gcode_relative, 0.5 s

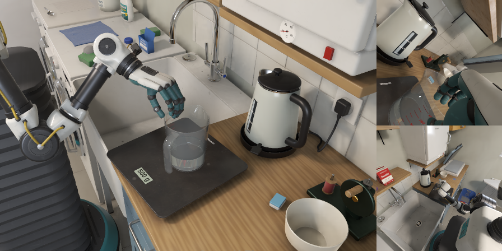R 406 -416 1068, 10 -37 -93, 70 -64 33, 31, tips 15 24 124, 21 69 126, 4 70 125, -13 70 122, -28 72 109. Camera 92 -1108 1605, 37 70 -61, 88 -47 0

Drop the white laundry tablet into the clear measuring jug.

G91 G1 X34.1 Y-59.1 Z34.4 A-3.1 B3.9 C9.8 S57.5
M100 (thumb) 0.1 -12.6 -0.2
M100 (index) 0.0 14.1 0.0
M100 (middle) 0.0 12.9 0.0
M100 (ring) 0.0 12.5 0.1
M100 (little) 0.5 12.4 0.2
